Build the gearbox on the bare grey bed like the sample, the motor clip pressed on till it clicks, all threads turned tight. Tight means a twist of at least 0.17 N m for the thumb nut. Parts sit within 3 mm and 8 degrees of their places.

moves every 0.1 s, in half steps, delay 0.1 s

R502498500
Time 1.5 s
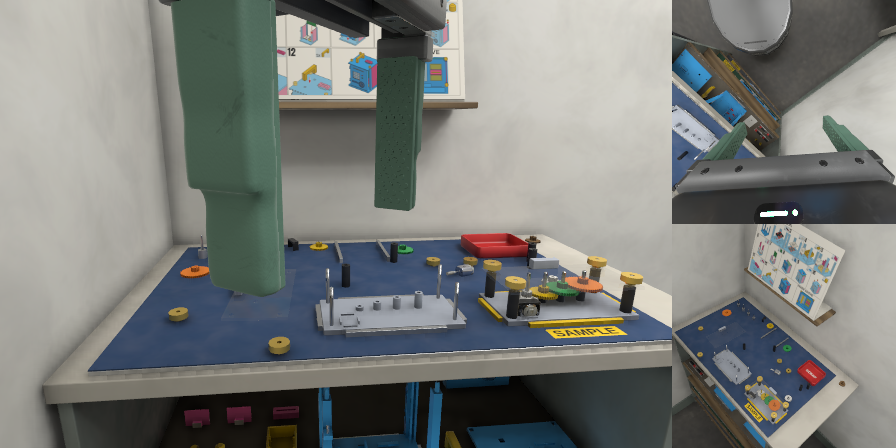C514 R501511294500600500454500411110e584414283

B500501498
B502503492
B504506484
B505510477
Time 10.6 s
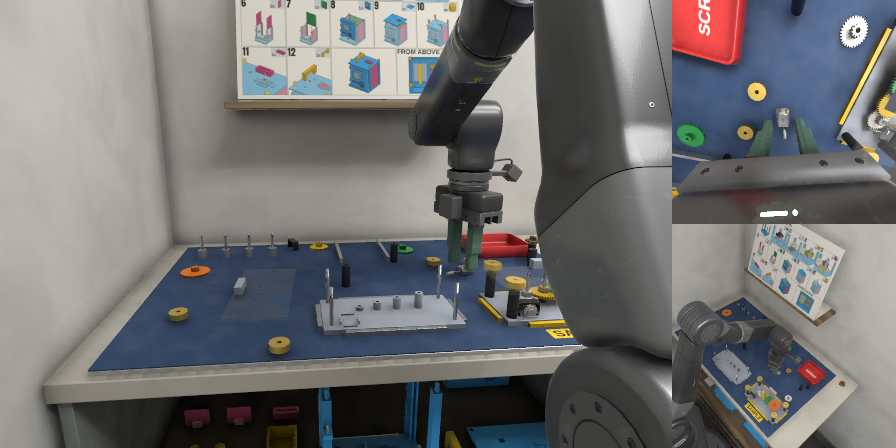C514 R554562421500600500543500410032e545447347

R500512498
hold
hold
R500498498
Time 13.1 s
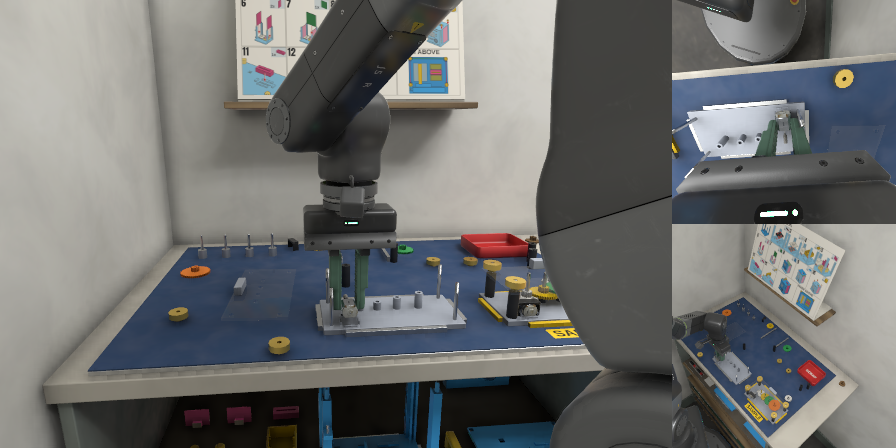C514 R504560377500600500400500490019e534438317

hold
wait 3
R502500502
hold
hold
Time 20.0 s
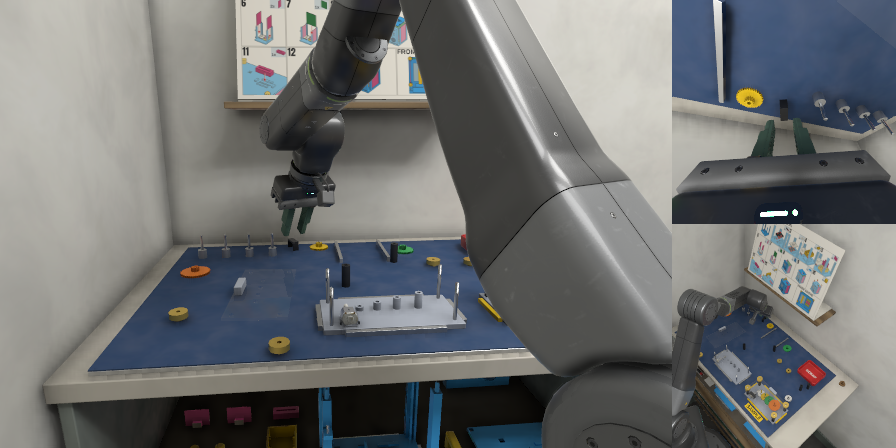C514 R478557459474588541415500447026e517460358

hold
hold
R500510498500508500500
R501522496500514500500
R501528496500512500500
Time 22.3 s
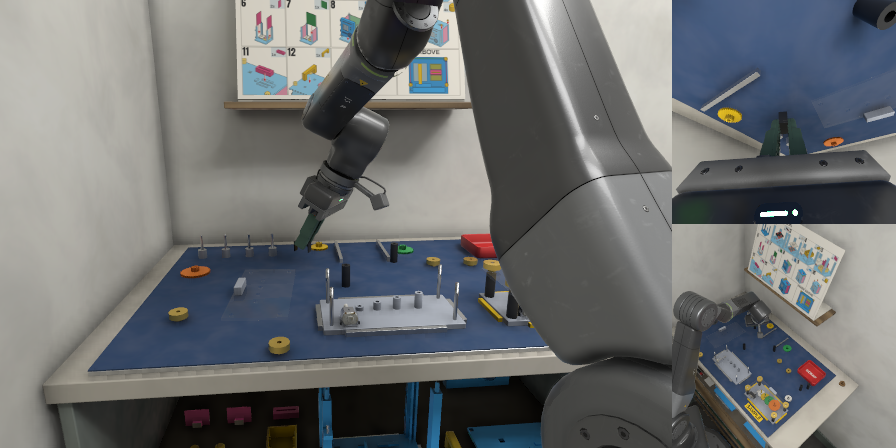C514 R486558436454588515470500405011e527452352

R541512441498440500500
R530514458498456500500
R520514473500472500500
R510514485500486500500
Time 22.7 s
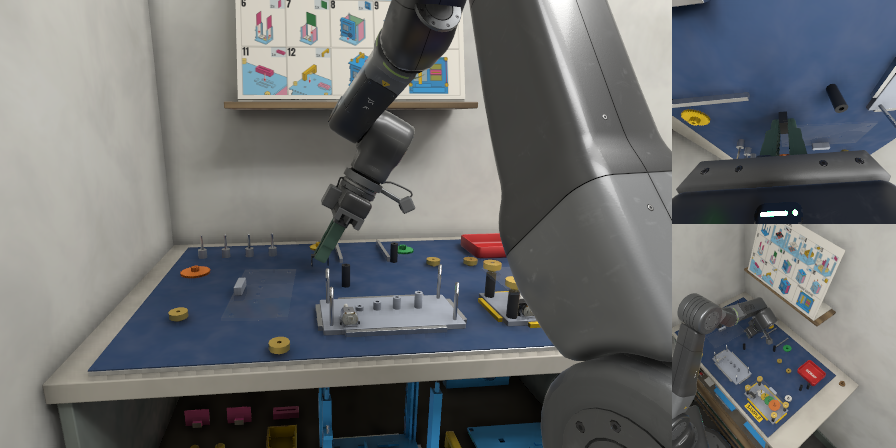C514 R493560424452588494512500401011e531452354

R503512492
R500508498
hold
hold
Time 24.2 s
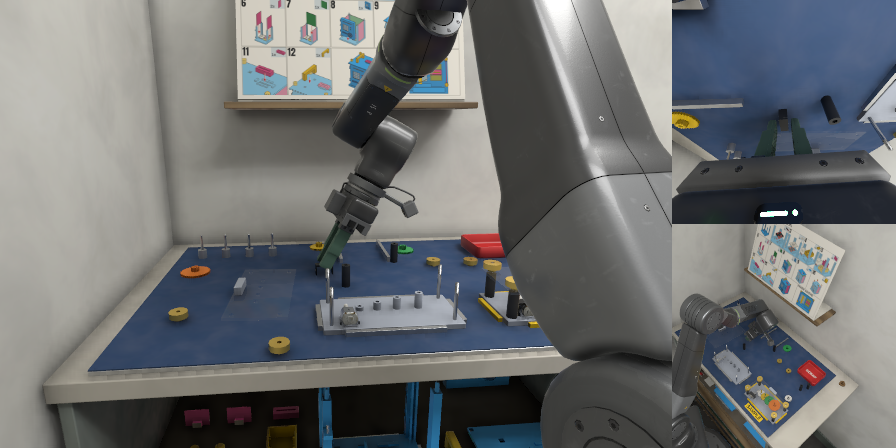C514 R495561423453588491518499402020e532453354

R501484504502544486522
R501492504501556482500
R501494504497560479500
R503494505495560481500
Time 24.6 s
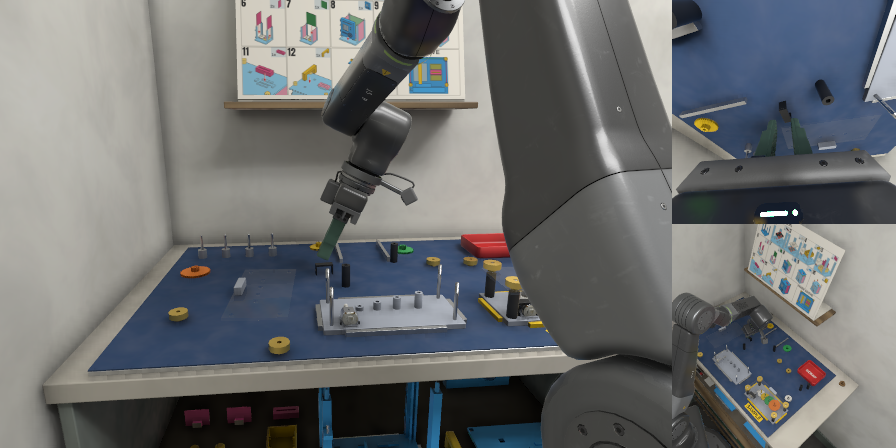C514 R495558424461592504488499401020e531449347

R503496505494560483500
R504496503492562483500
R504498501488562482500
R504498501486562484500
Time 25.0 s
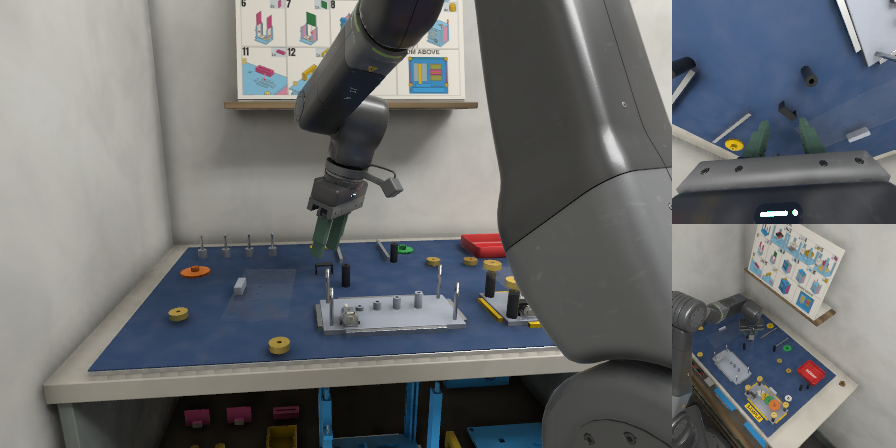C514 R495557425478597514446500416042e527448343

R502498500486562488500
R500498498485562490500
R501500496485558490500
R501502496485554492500
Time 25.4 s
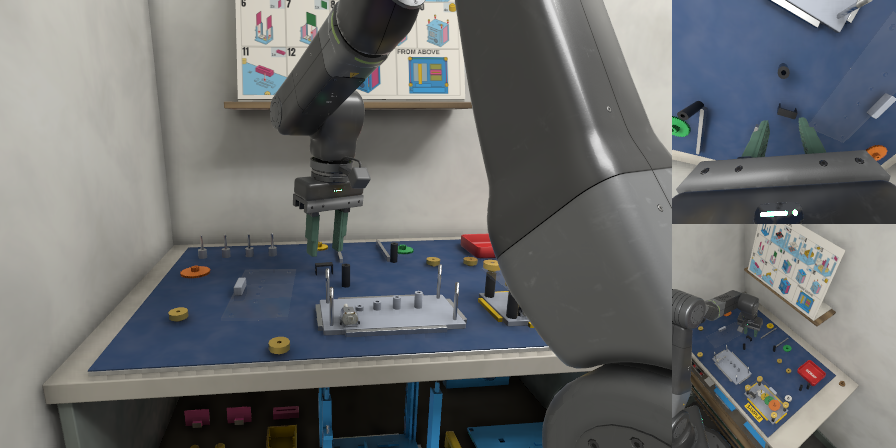C514 R495557425494599509414499448042e523450345

R501504496486544496500
R503506496490530499500
R502504498494518499500
R500502498
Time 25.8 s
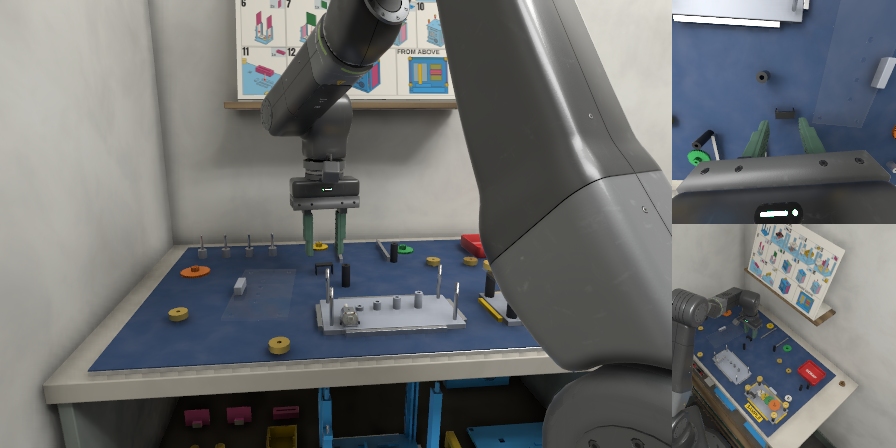C514 R495558425499600501402500479042e520452348

R500498498
hold
hold
R498510498
R496522497502502500500
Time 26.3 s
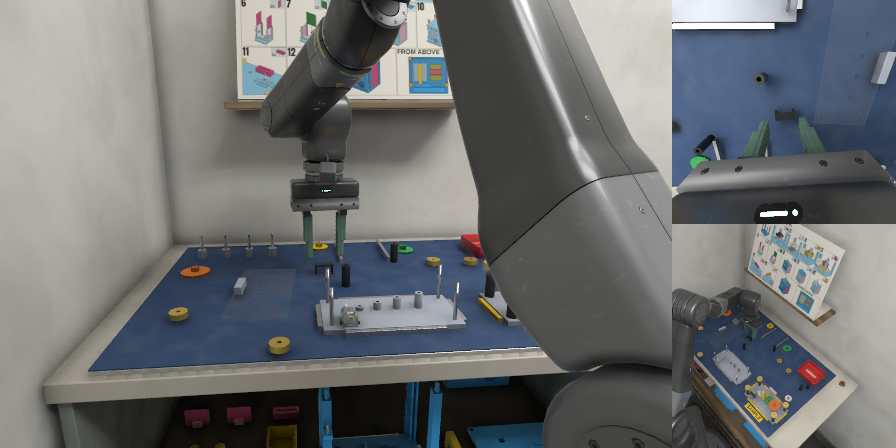C514 R495558425500600500402500482042e520453349

R498528498
R501524496500502500460
R501512496500500500460
R500502498500500500460
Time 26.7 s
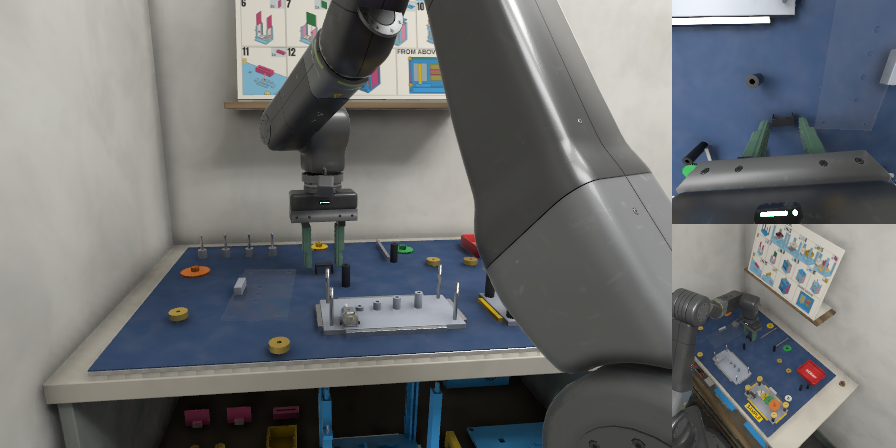C514 R495564425500600500401500483042e519454351

hold
R502498498500500500490
R502498498500500500490
R500496498500500500490
R500490498
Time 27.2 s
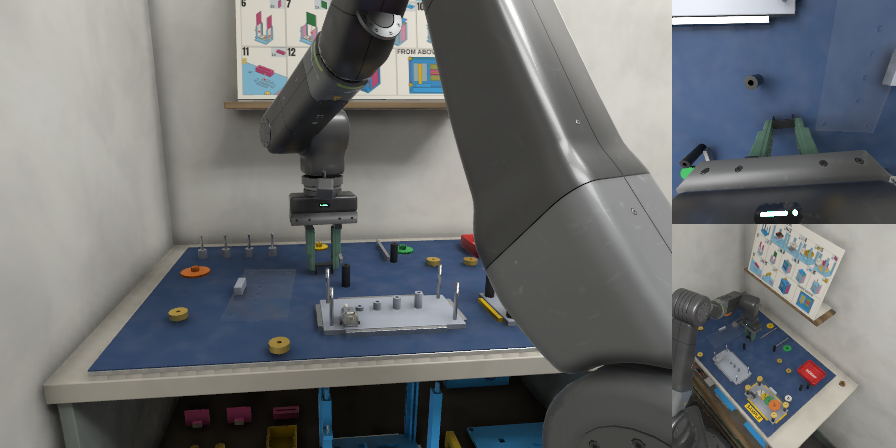C514 R495564425500600500401500483029e519454351

R501482494
R504468470500502500500
R507454438
R509444410500504500500
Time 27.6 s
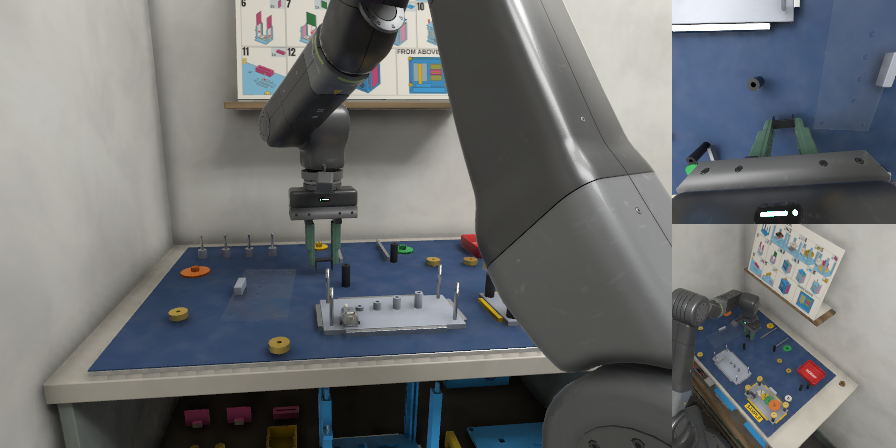C514 R495561422500600500401500484029e520452348

R512444395500504500500
R515450387500504500500
R519458384500506500500
R529478385498506500500
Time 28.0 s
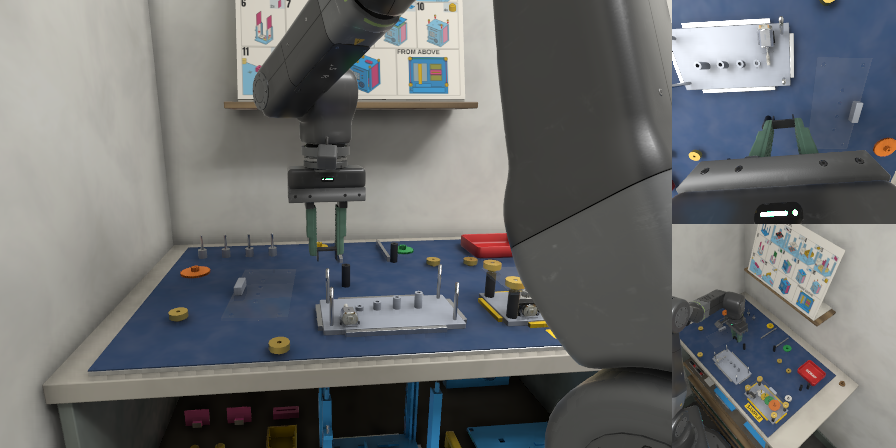C514 R497549401500600501401500486029e528442328

R534502392498504500500
R530534420
R521556453498502500500
R511558479
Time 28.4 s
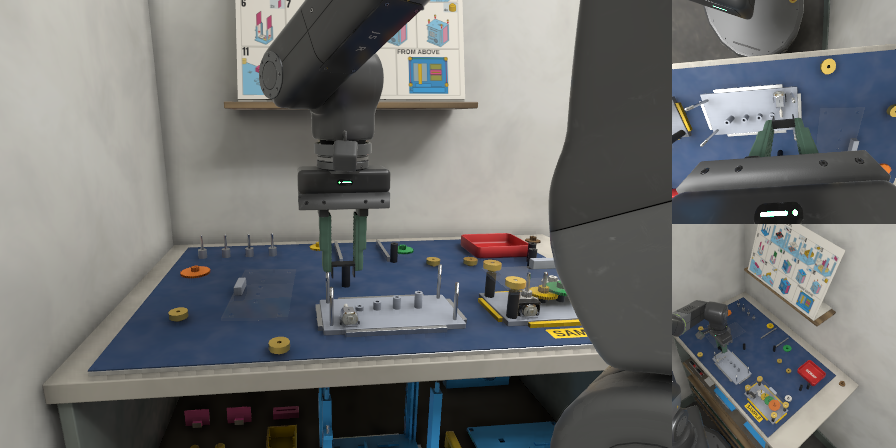C514 R503550379500600501401500489029e537437312

R505546493500502500500
R503524496
R500508498
hold
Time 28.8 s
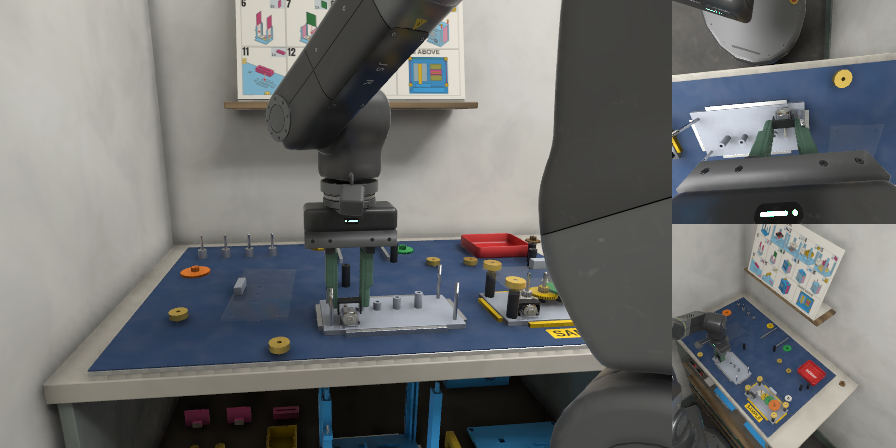C514 R504559377500600500400500491029e534438316

hold
R502502498
R500506498
R501512496
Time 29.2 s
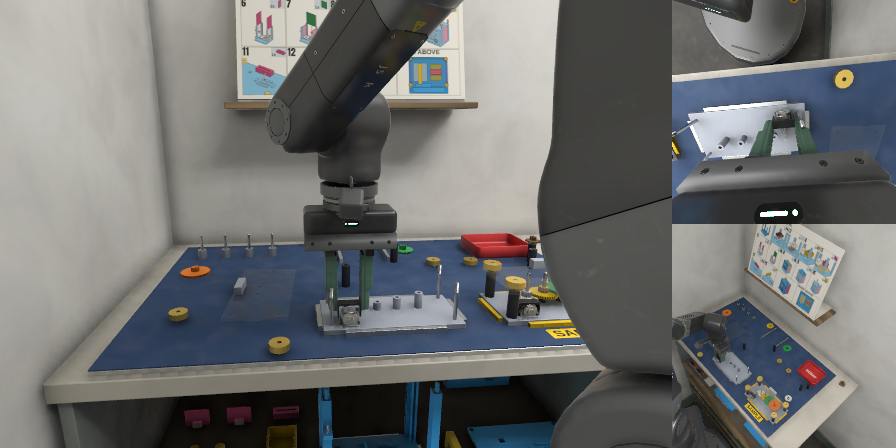C514 R504560377500600500400500491029e534438316

R501512496
R502508498
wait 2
R500504498
hold
R502502498
hold
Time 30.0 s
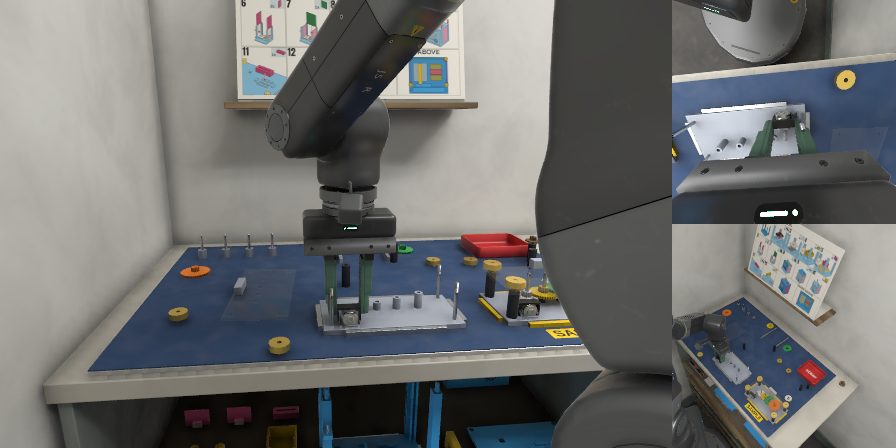C514 R504561377500600500400500491029e533438317

hold
hold
R500502498
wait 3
R502504498
R502506498
hold
hold
R500500498
R500494498
R501494496
hold
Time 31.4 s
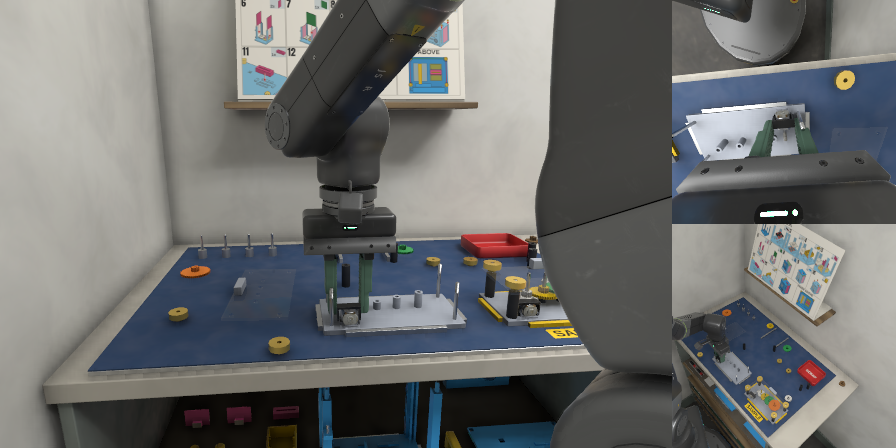C514 R504561377500600500400500491029e533438316

R503504496
R502510498
R500510498
hold
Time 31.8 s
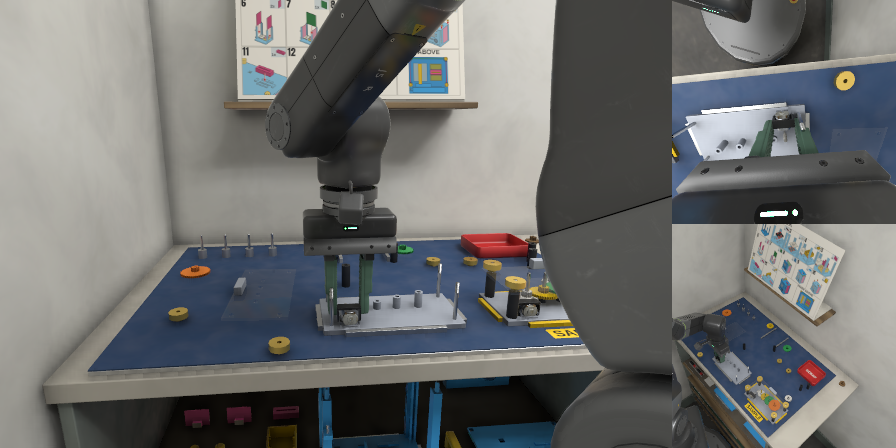C514 R504561376500600500400500491029e533438316

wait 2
R500504498
R502502498
hold
R505502497
R503502496
R501502496
hold
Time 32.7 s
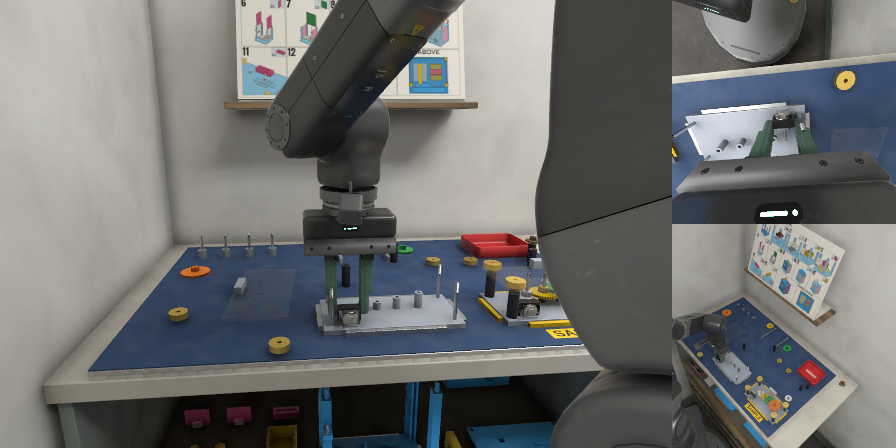C514 R504561376500600501400500491029e533438316

R498502498
hold
R501504496
R503506496500498502500
hold
R501508496
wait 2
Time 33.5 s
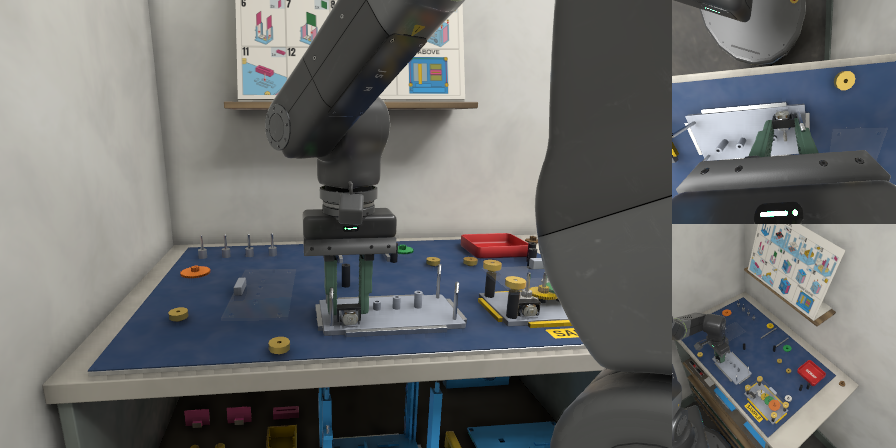C514 R504561376500600500400500491029e533438317

R501500496
R501494496
R500494500
R502498502
R502506502
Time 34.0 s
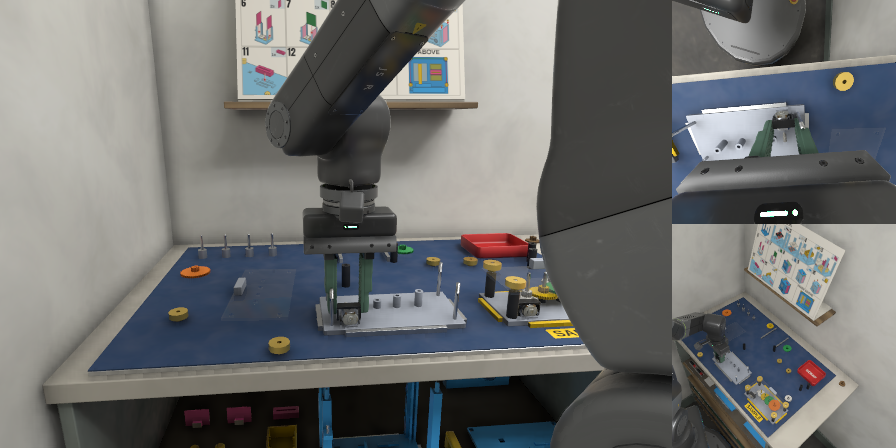C514 R504560376500600500400500490029e534438316

R502510500
R502508498
hold
hold
R502504498
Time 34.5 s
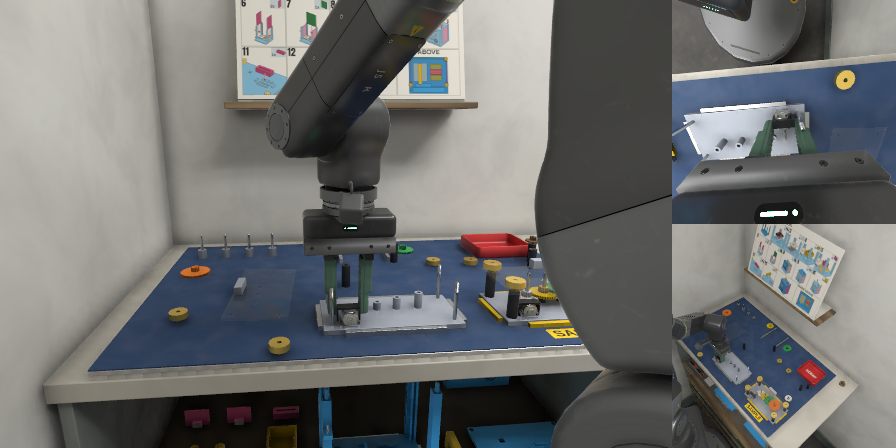C514 R504561377500600500400500490029e533438317

R502502498
hold
R504502499
hold
R500502498
hold
R498502500
hold
R500502498
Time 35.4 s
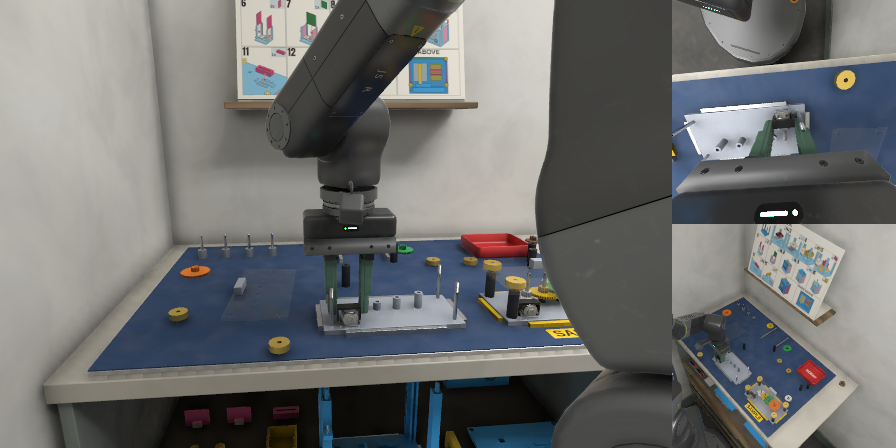C514 R504561377500600500400500490029e533438317

R502504498
R502506498
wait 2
R502500498
R502494498
hold
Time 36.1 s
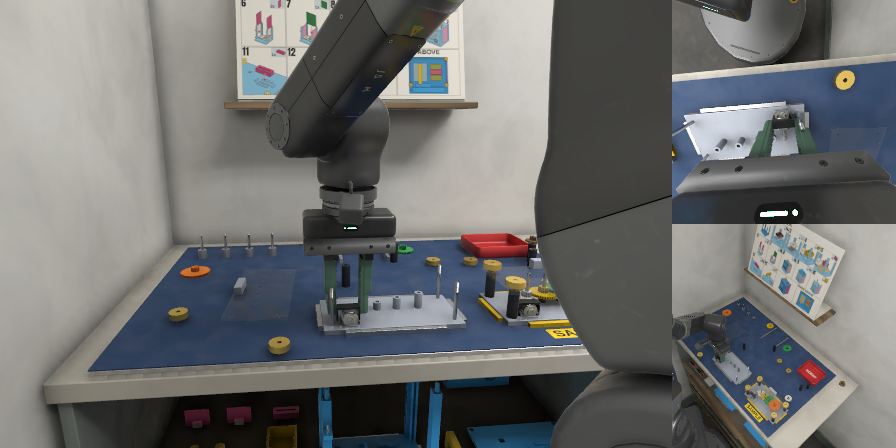C514 R504561377500600500400500490029e533438317

R504496501
R504504501
R502510498
R500508498
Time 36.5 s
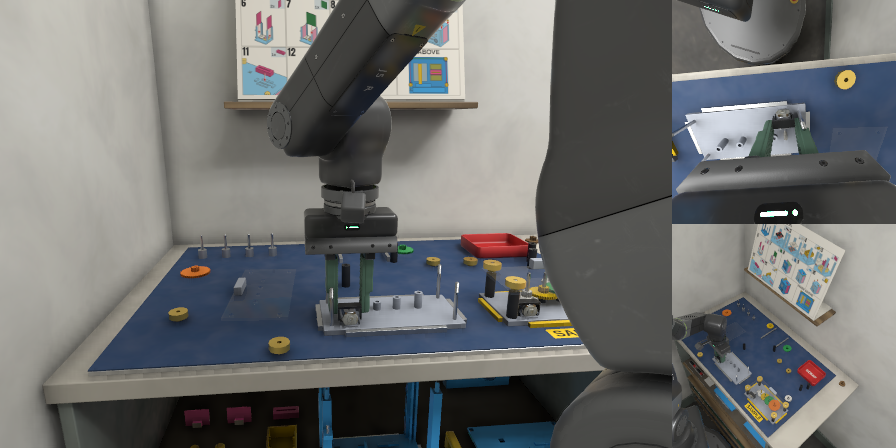C514 R504561377500600500400500490029e533438317

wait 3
R502500500500500500510
R502500500500500500506
hold
R500500498
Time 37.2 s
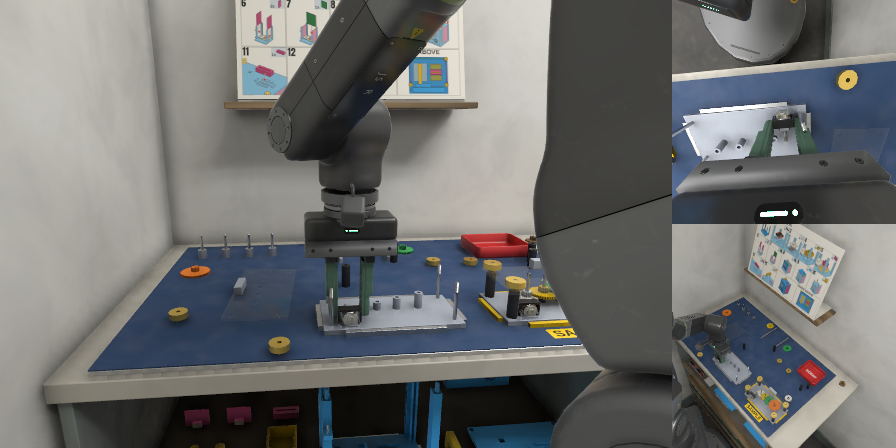C514 R504562377500600500400500490029e533438317

hold
hold
R502498498
R502484500
R502470500
